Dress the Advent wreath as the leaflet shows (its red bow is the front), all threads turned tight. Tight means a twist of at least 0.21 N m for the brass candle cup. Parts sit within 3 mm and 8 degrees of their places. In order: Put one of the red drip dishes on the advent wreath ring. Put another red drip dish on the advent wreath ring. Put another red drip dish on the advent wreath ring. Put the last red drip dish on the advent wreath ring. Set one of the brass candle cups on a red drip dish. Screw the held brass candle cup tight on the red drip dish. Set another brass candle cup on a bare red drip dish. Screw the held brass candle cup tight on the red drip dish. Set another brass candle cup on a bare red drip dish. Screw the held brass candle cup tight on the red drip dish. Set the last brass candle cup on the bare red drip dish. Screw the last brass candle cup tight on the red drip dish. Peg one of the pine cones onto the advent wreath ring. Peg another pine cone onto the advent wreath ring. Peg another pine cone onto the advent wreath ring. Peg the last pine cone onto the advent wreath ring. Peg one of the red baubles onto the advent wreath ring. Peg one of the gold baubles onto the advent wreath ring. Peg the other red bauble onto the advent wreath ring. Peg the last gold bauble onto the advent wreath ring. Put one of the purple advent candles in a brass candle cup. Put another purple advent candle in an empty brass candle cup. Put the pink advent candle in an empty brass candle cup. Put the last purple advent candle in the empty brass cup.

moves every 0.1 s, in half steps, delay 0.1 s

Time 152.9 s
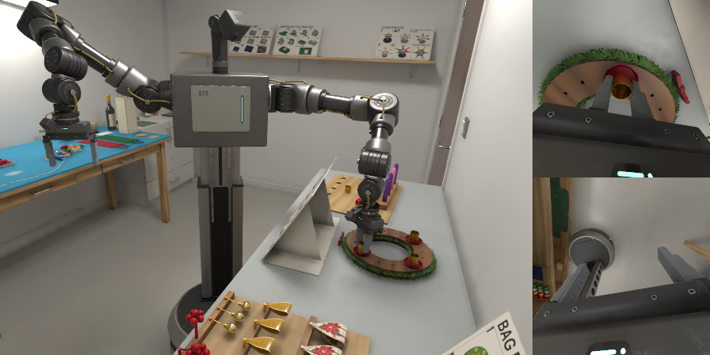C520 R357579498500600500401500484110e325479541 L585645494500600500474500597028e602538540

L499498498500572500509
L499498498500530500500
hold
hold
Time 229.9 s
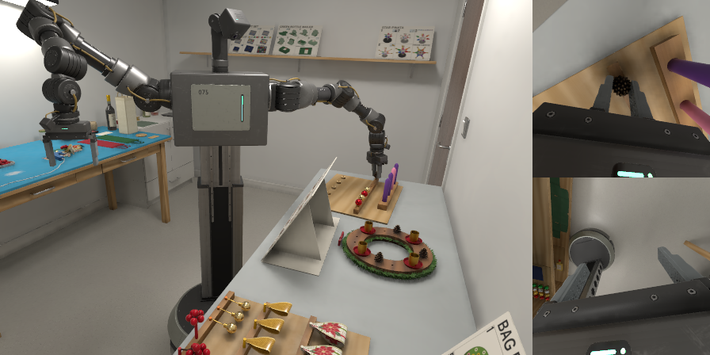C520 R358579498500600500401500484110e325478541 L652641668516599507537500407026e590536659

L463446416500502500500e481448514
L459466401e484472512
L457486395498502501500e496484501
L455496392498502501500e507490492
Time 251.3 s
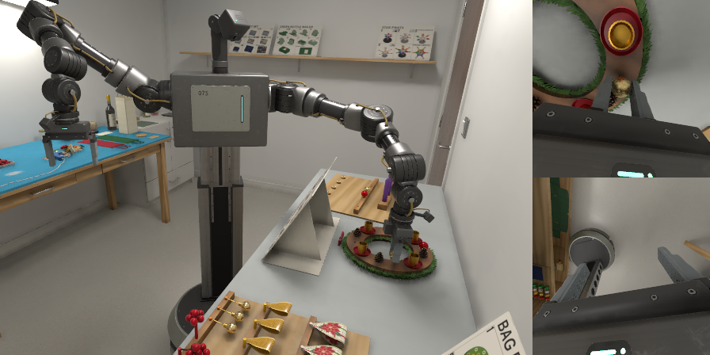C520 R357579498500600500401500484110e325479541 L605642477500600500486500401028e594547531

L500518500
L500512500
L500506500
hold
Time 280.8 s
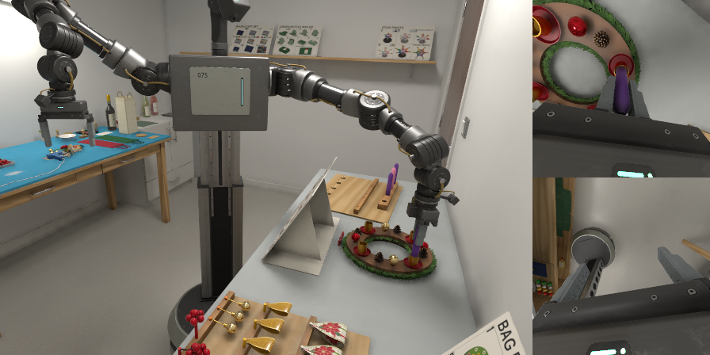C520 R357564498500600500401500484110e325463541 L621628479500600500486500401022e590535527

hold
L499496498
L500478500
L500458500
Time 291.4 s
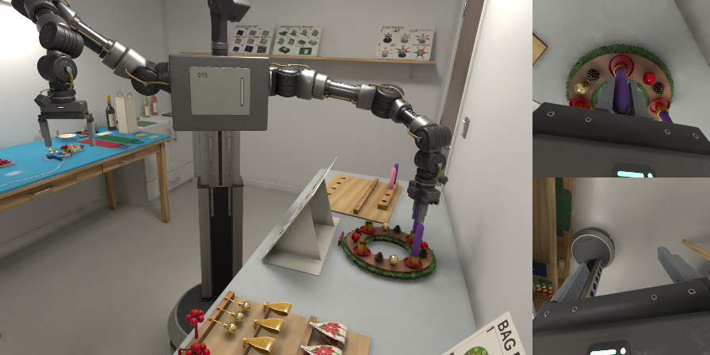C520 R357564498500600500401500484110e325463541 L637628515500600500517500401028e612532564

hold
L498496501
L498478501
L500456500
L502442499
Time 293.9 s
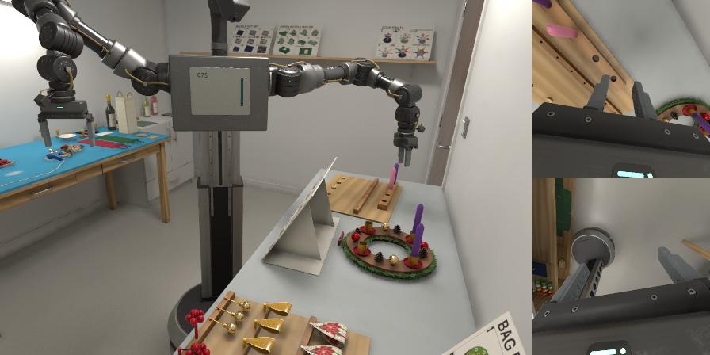C520 R357564498500600500401500484110e325463541 L654603602512599502517500402037e605510638

L524512617501500494500e471494544
L523524612501500494500e476510538
L521538602501500494500
L514552572
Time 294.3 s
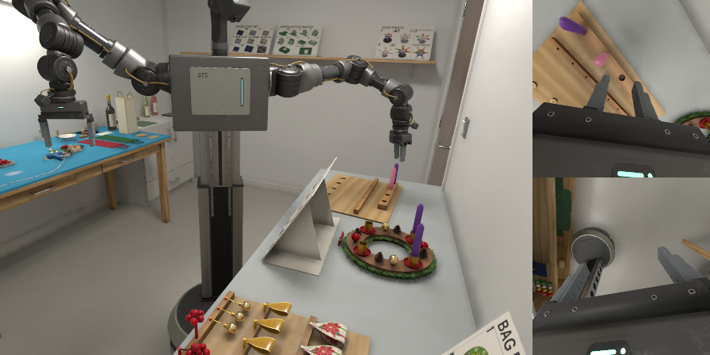C520 R357564498500600500401500484110e325463541 L659606625515599503517500401037e600510647

L509556538500500497500
L504538512
hold
hold
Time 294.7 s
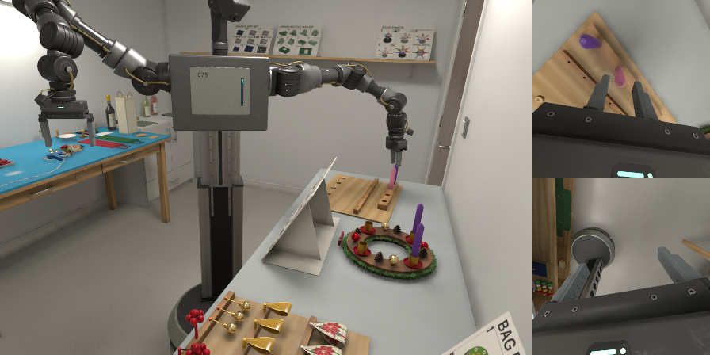C520 R358564498500600500401500484110e325463541 L661616636517599503517500401037e599515649

hold
hold
hold
L497508500
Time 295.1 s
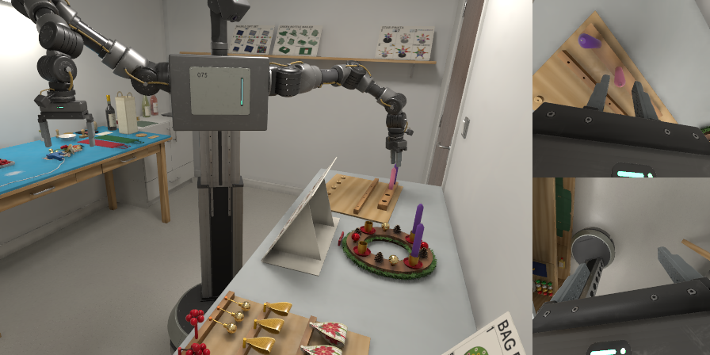C520 R357564498500600500401500484110e325463541 L661616636517599503517500401037e599515649

L494516499
L494540499
L497564500
L500578500
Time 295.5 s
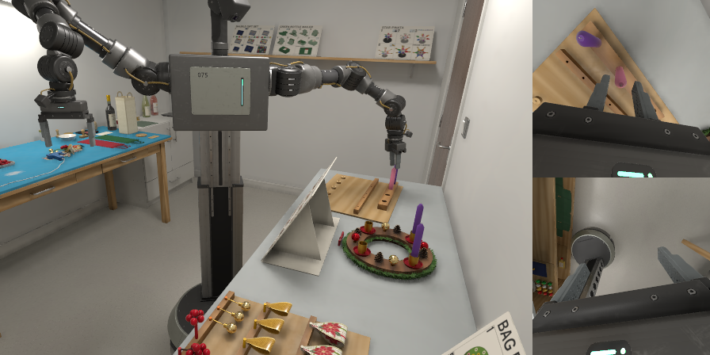C520 R357564498500600500401500484110e325463541 L660620636517599503517500401037e599517649

L502576499
L502554499
L500530500
hold
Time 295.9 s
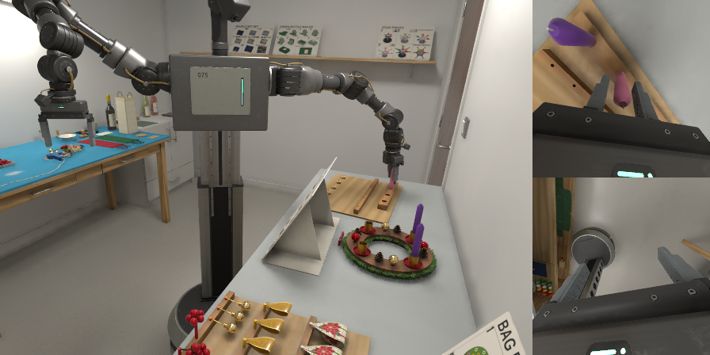C520 R358564498500600500401500484110e325463541 L661634636517599503517500401037e602526645

hold
hold
L500500500500500500463
hold
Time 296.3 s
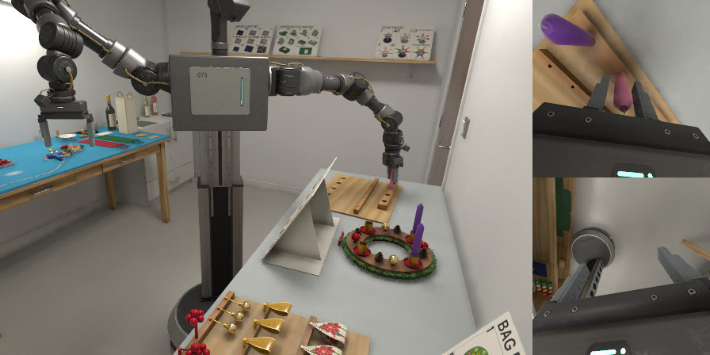C520 R357564498500600500401500484110e325463541 L660635636517599503517500401037e602527645

hold
hold
hold
hold
hold
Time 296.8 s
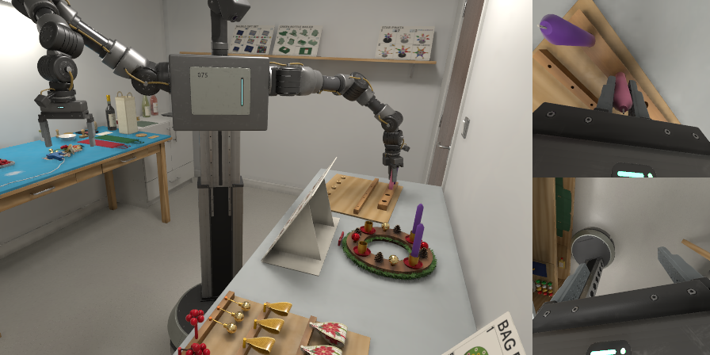C520 R357564498500600500401500484110e325463541 L660635636517599503517500401020e602527645

hold
L500478500e494488509
L499454498e490474517
L492428489500504500500
L483412473500508500500
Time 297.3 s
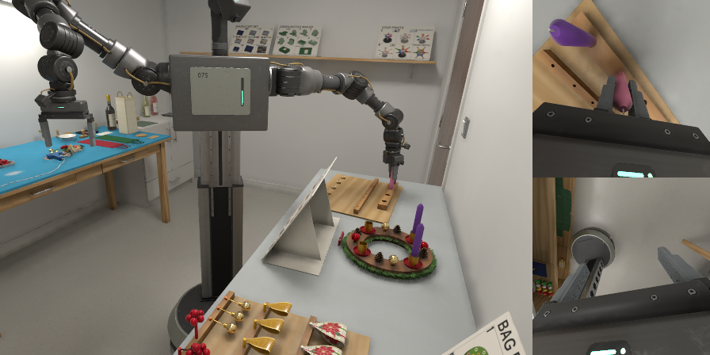C520 R358564498500600500401500484110e325463541 L660631636517598503517500402020e601525646

L470418450500510500500
L460434425500512500500
L449456408500514500500e495474504
L447470402501514502500e502490496
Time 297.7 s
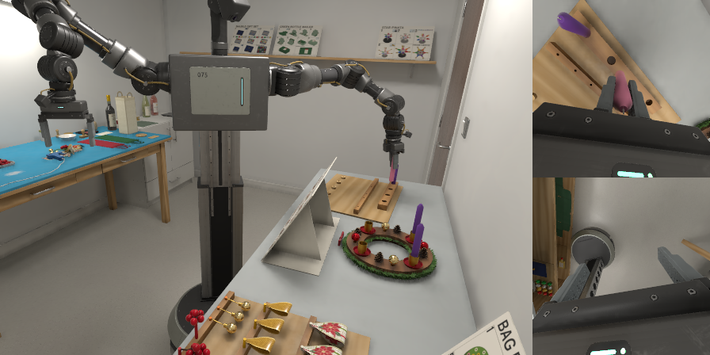C520 R357564498500600500401500484110e325463541 L655615626518598502511500401020e598513650

L446482400500514503500e511494484
L445492399498512501500e520502473
L442498398500512500500e523506468
L444498397500514500500
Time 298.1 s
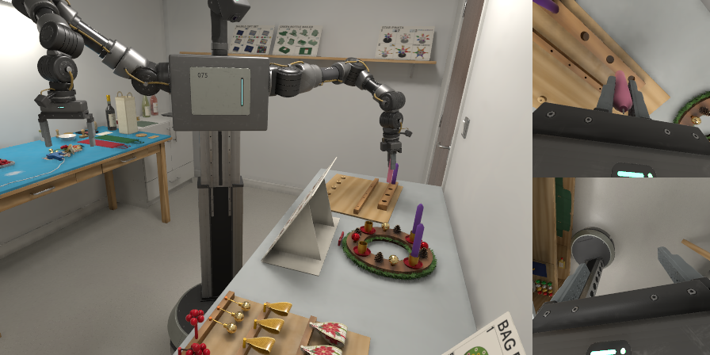C520 R357564498500600500401500484110e325463541 L644611606518598500501500400020e600512648

L445498399498514501500
L445500399498514501500
L443500400501512502500
L443500400501512502500
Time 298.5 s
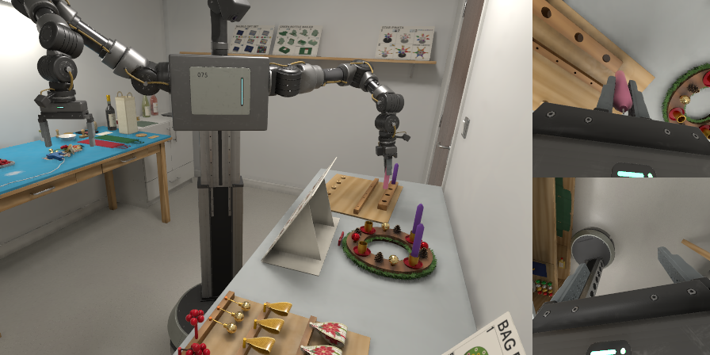C520 R357564498500600500401500484110e325463541 L633611586518598498492500400020e606513638

L443500400500514500500e535524419
L443502400500514500500
L444500397500514500500
L443500400501512502500
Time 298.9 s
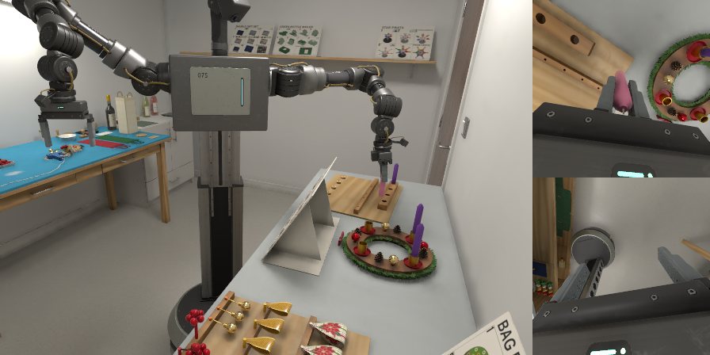C520 R357564498500600500401500484110e325463541 L622611565517598497483500401020e613517622

L446500400500512500500
L446500400500514500500
L445504402500514500500
L447510405500512500500
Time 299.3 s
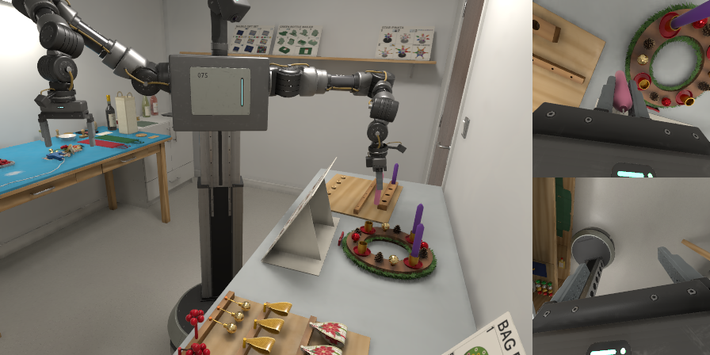C520 R357564498500600500401500484110e325463541 L611611545517598496474500403020e617522601

L461526434500510500500
L478536464498508501500
L493528488
hold
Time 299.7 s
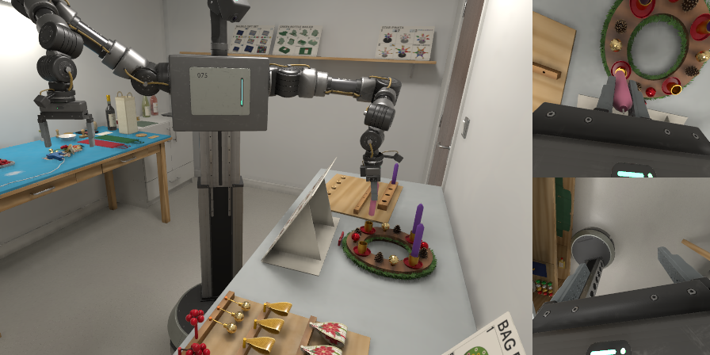C520 R357565497500600500401500484110e325463541 L603615530516599495467501406020e617527584

L501500502500502500500
hold
L499500498
L497504500
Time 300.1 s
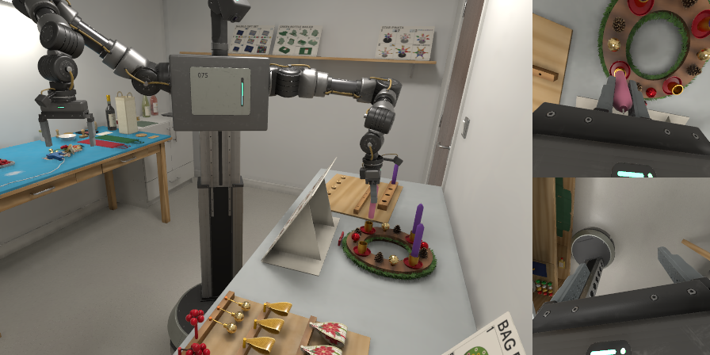C520 R357564498500600500401500484110e325463541 L603617530516599494466500406020e617527584

L494508499e501496494
L493514500
L497516500
L498520501
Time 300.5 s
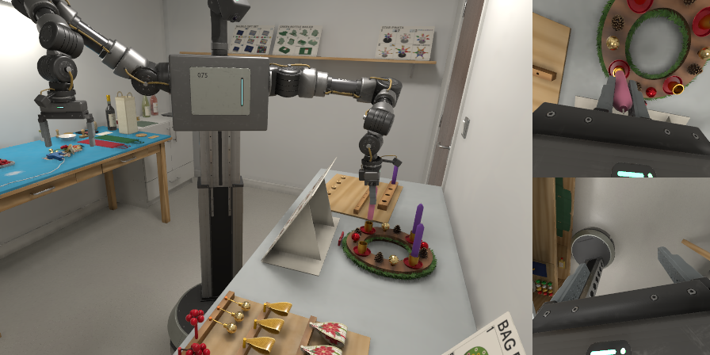C520 R357564498500600500401500484110e325463541 L602618530516599494465500406020e617527582

L500520500
L500520500
L500520500
L500520500
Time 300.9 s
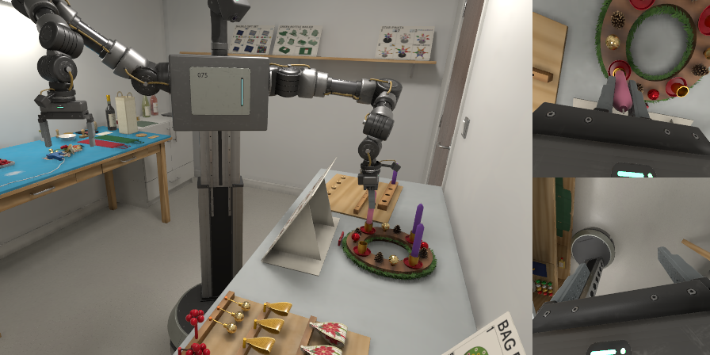C520 R357564498500600500401500484110e325463541 L601623530516599494465500406020e617528582

L500520500
L500518500
L498514501
L498510501
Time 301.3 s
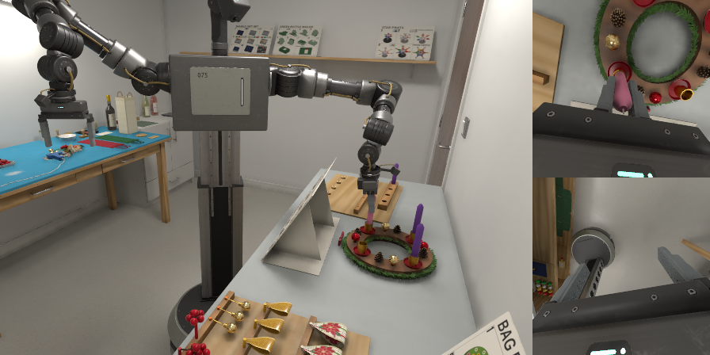C520 R357564498500600500401500484110e325463541 L602627530516599494465500406020e616530581

hold
L500502500
hold
hold
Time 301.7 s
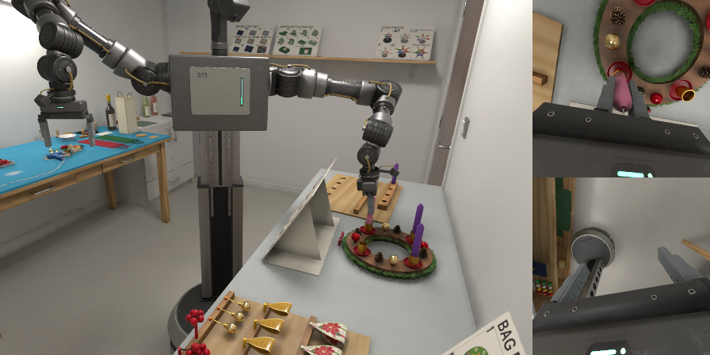C520 R357564498500600500401500484110e325463541 L601628530516598494465500406020e616530581

L500502500500500500514
hold
hold
hold
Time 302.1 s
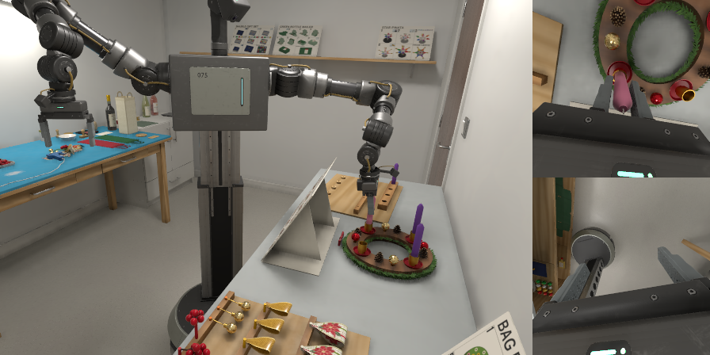C520 R357564498500600500401500484110e325463541 L601628530516599494465500406033e616530580

hold
hold
L500488500
L500468500
L500450500
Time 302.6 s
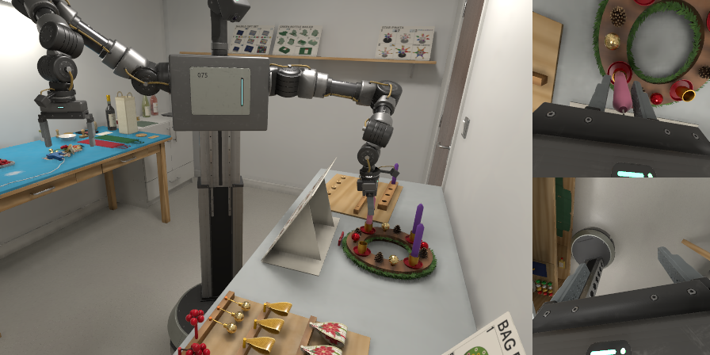C520 R357564498500600500401500484110e325463541 L602626530516599494465500406034e616529581

L500442500
L503438500
L508432501500498500500
L535442504499496498503
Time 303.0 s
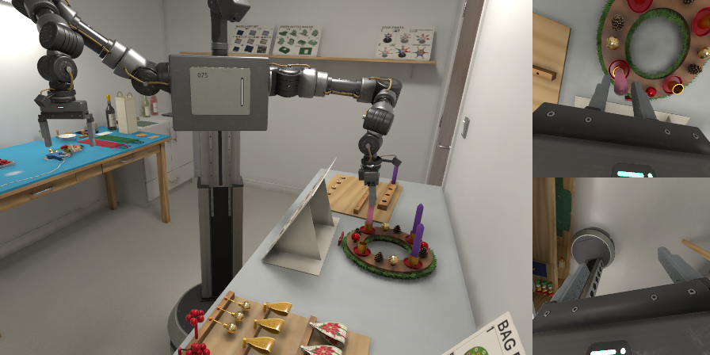C520 R357564498500600500401500484110e325463541 L602616530516599494465500406034e617526583

L574460510499494496500
L605482514499490496500
L618492515499490496500
L620500518499490496500
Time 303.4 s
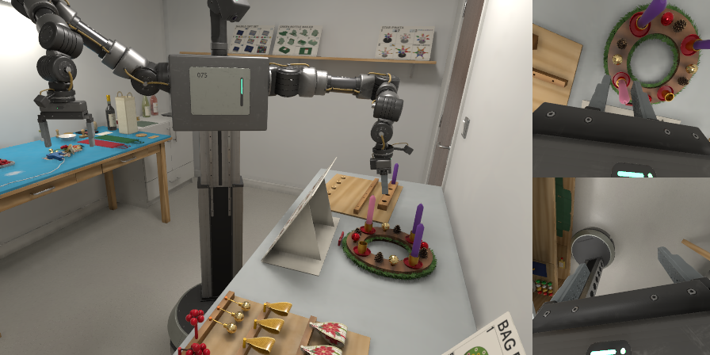C520 R357564498500600500401500484110e325463541 L614607531518598494469500405034e618523591

L617500520498490494500
L613500528498490491500
L611498540498490491500
L607500550498490494500
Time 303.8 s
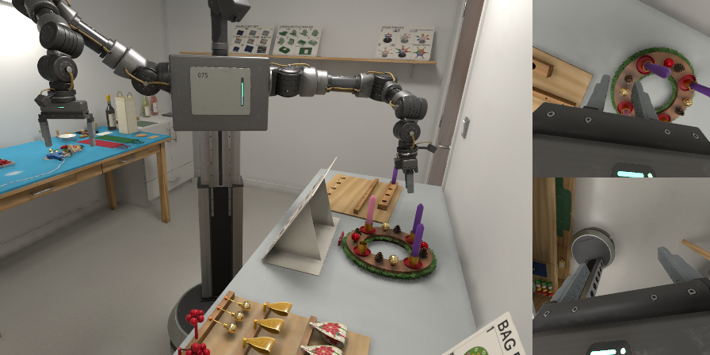C520 R357564498500600500401500484110e325463541 L638607536522597495476500403037e618522597

L599500563498490494500
L589500576500490493500
L580500588500490493500
Re498500501 L565498594498490494500e491494559
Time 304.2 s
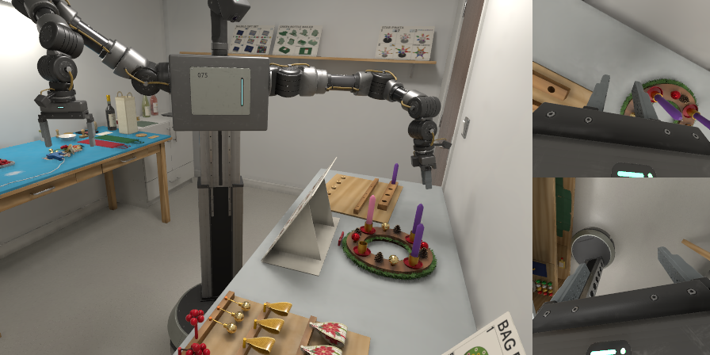C520 R357564498500600500401500484110e325463541 L658607548526596496483500401037e617520603

L552498604498490494500
L538498609498490494500
L531500616500490493500
L523500615500490493500
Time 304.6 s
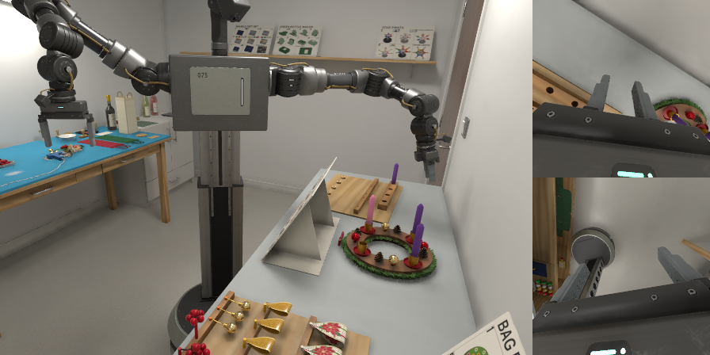C520 R357564498500600500401500484110e325463541 L669607569530595497490500400037e615519616

L514500616501490494500e471488579
L507498617501490494500
L502498618501490494500
L501498619501490494500
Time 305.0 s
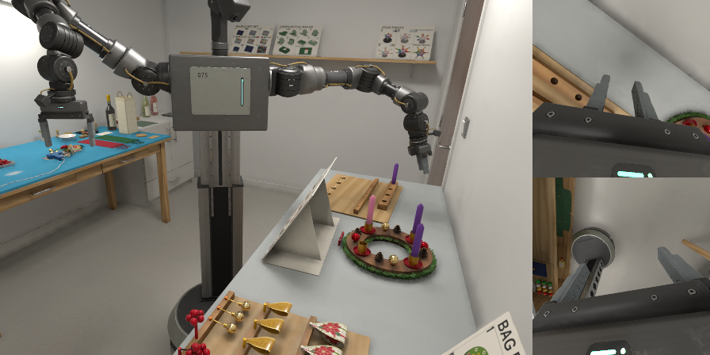C520 R357564498500600500401500484110e325463541 L673607592534594499497500400037e609516631

L500498617499490496500e461492569
L500498617498490494500e458498568
L499500620500488493500e459500563
L499500620501490494500
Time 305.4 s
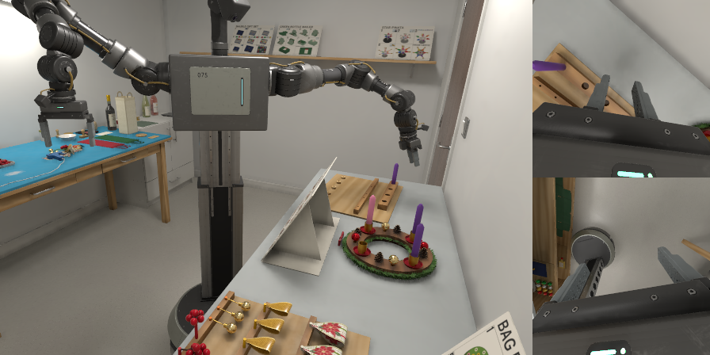C520 R357564498500600500401500484110e325463541 L673607616537593502504500400037e601514645

L500502617501490494500
L500508614501490494500
L500518614501490494500
L500530594501490494500e474526529
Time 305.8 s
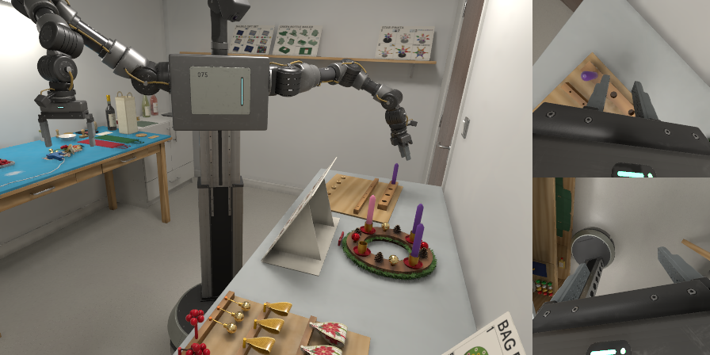C520 R357564498500600500401500484110e325463541 L673608640541591505512500401037e594513655

L501542562e486540518
L501538532500494497500e496534508
L500522510
L500506500
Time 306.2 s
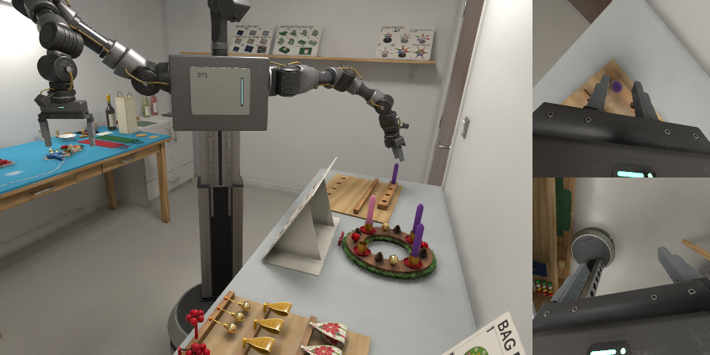C520 R357564498500600500401500484110e325463541 L673615655543590507517500401037e591519659

hold
hold
L496504501
L493516500
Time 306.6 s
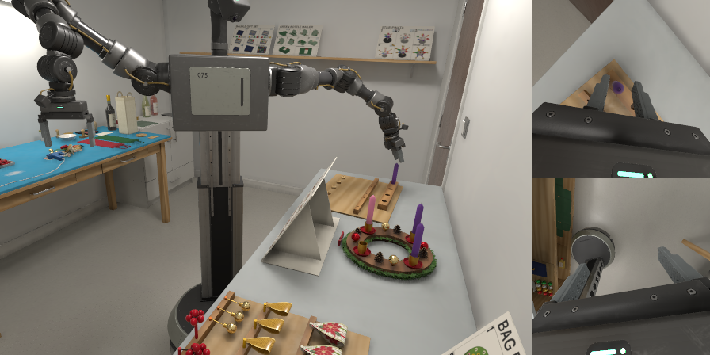C520 R357564497500600500401500484110e325463541 L672615654543590508518500402037e591520659

L496540501
L497562500
L502576499
L500574500e503566488
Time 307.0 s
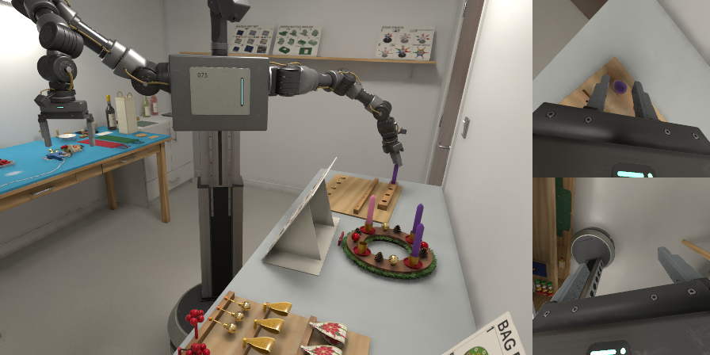C520 R357564498500600500401500484110e325463541 L672623655543590508518500402037e591525658

L500554500e495558494
L498532501e493536498
Le497516500
L497502500
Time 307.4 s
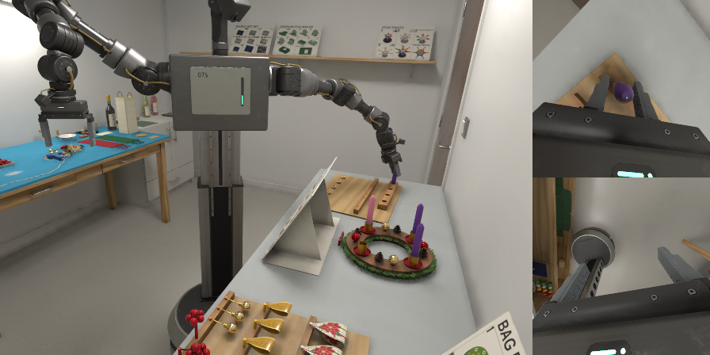C520 R357564498500600500401500484110e325463541 L672634655543590508518500402037e591535656

hold
L500500500500500500463
hold
hold
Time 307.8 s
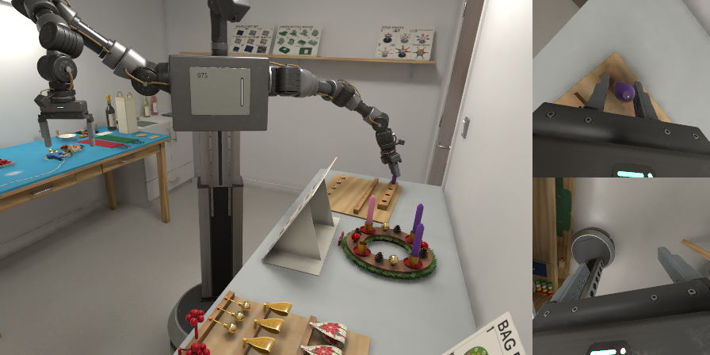C520 R357564498500600500401500484110e325463541 L672635655543590508518500402033e591536656

hold
hold
hold
L500478500
L499452498
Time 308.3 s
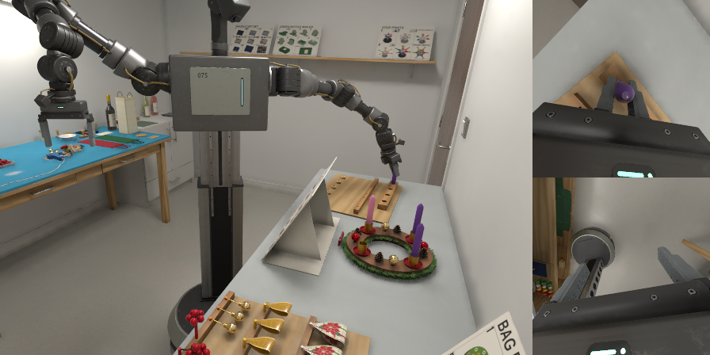C520 R357564498500600500401500484110e325463541 L672635655543590508518500402020e591536656

L496422488
L492408469
L488414440
L481434414e503458500
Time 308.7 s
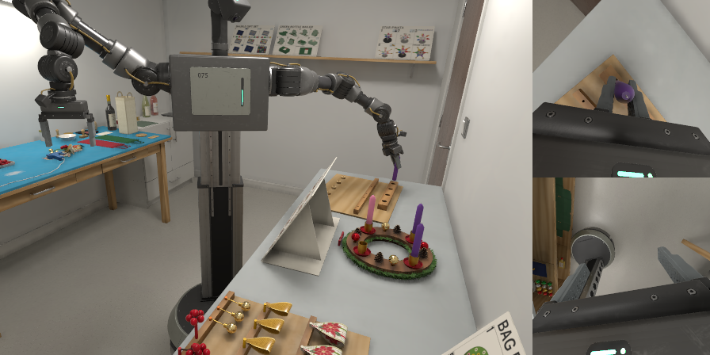C520 R357564498500600500401500484110e325463541 L671619651543590508518500402020e590522660

L479456394e512476489
L477474385e523488478
L476486383e532492466
L474494385e537502460
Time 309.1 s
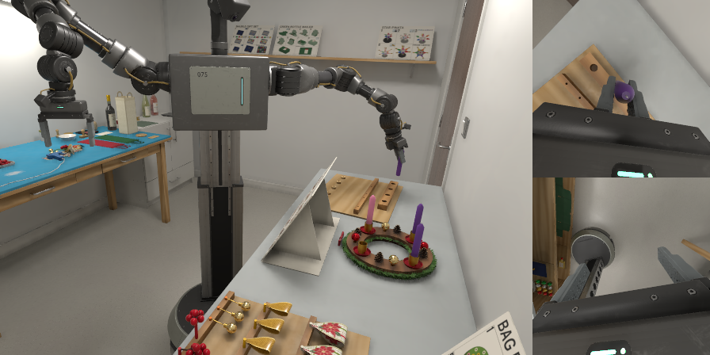C520 R357564498500600500401500484110e325463541 L667611632543590508518500402020e592519658

L473498383e543504451
L473500386e544508445
L470500385e545504437
L467500385e546506431
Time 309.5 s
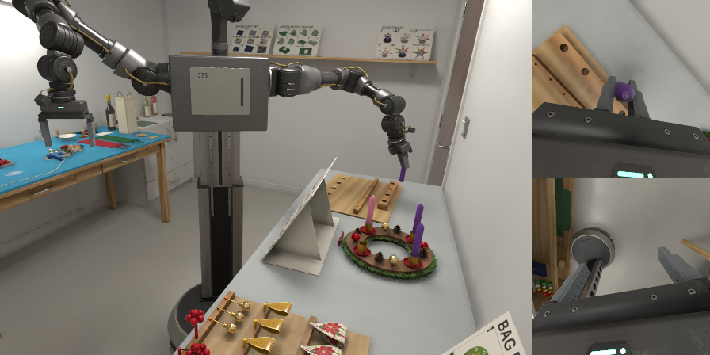C520 R357564498500600500401500484110e325463541 L661610606543590508518500402020e602520645

L463500386e546506424
L458500387e541508415
L455500392e538506410
L450500392e536506404
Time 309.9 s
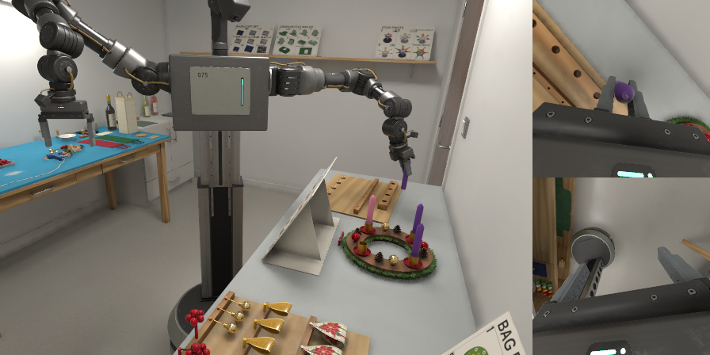C520 R357564498500600500401500484110e325463541 L653610583543590508518500402020e610521629

L449500394e532508399
L446500393
L443500396
L439500398
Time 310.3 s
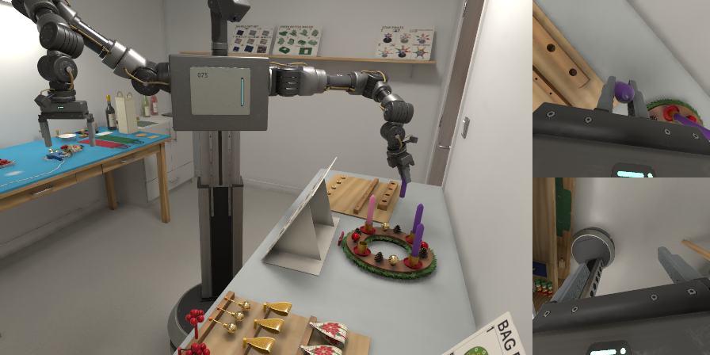C520 R357564498500600500401500484110e325463541 L644610564543590508518500402020e615522613

L435500399
Re498500501 L430500402e502494374
L430500405e492482369
L430496405e483474366
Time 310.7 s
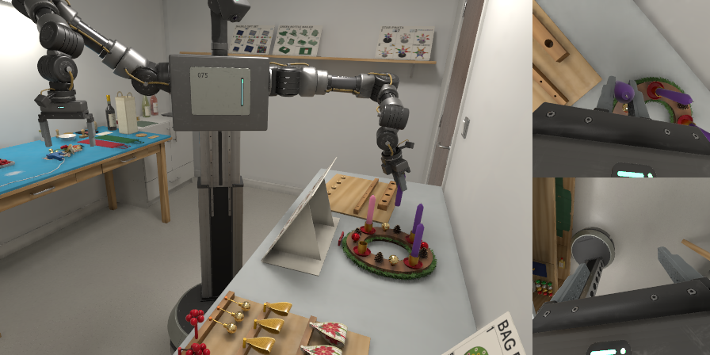C520 R357564498500600500401500484110e325463541 L631611544543590508518500402020e618522589

L423500410e474478370
L421500409e464476370
L419500413e453464373
L419498413e442464374
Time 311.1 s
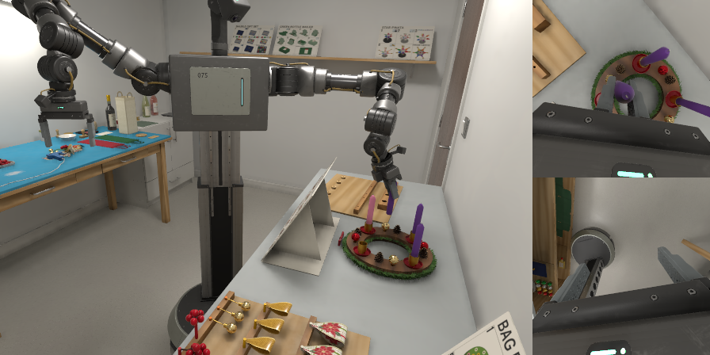C520 R357564498500600500401500484110e325463541 L616610525543590508518500402020e613517563

L420498415e436474383
L419500413e428478389
L419504413e424486397
L422510418e422500408
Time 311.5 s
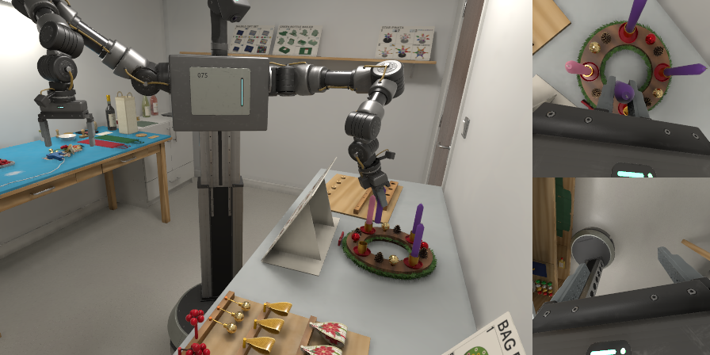C520 R357564497500600500401500484110e325463541 L600610507543590508518500402020e600511538

L442524441
L468538467
L489530488
hold
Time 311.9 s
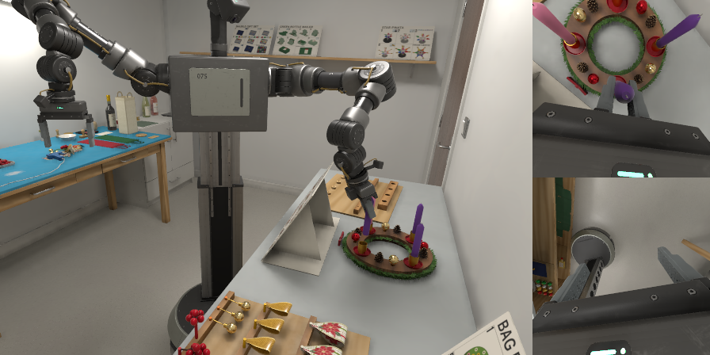C520 R357565497500600500401500484110e325464541 L588615495543590508518500402020e588514524

hold
hold
hold
hold
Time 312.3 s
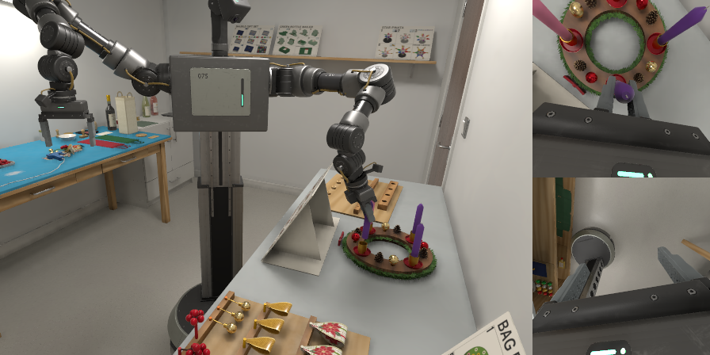C520 R357564498500600500401500484110e325463541 L588616495543590508518500402020e587515523

L498514501
L496526501
L496530501
L499524498
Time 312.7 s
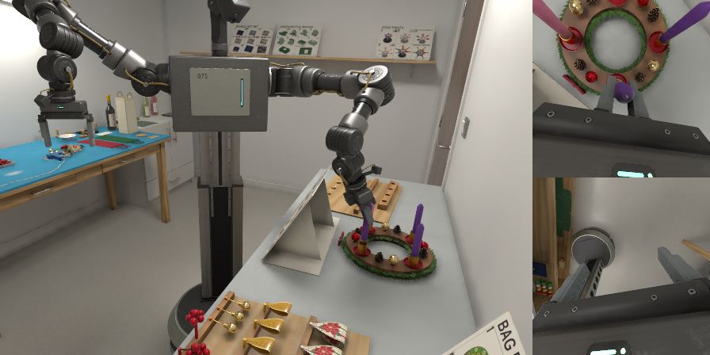C520 R357564498500600500401500484110e325464541 L587619495543590508518500402020e587517523

L500520500
L500518500
L498520501
L500522503
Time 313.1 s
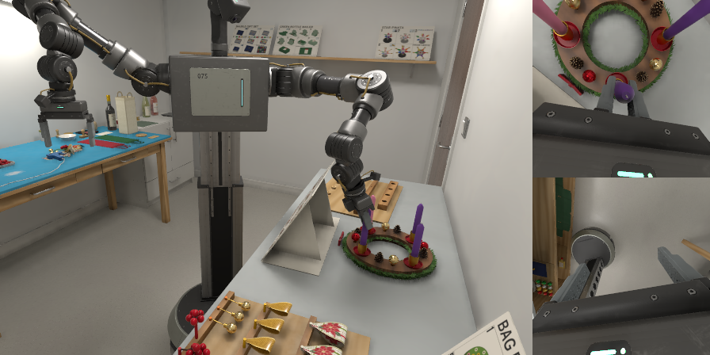C520 R357564498500600500401500484110e325464541 L587623494543590508518500402020e586520522

L500518500
L502512499
L500506500
hold
